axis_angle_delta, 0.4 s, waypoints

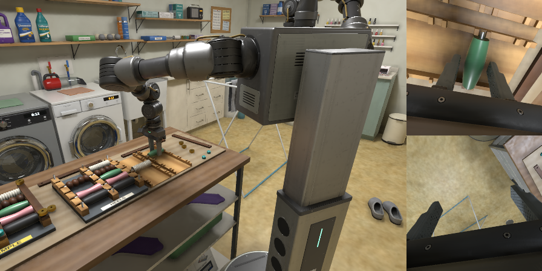R 339 -187 453, 0 0 -100, 0 100 0, 110. L 450 414 40, 0 0 -100, 89 46 0, 44. Base. Camera -610 589 582, 85 -34 -40, -36 -93 1

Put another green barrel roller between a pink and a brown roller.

right position: 0.0 0.0 0.0
left position: 0.0 -0.1 -0.2; gripper: 0.4
base: 0.0 0.0 0.0
